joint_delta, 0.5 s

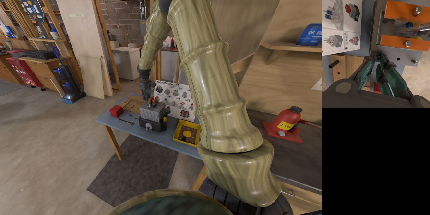R joints 141 7 -5 94 -4 -47 -32, 796 -331 215, 0 0 -100, -45 89 0, 12. Torso joints 601. Base. Head -32 38. Camera 123 -47 683, 67 -42 -62, -53 -85 0

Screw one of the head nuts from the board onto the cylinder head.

R495471467496557502621491 B500500500 E501500
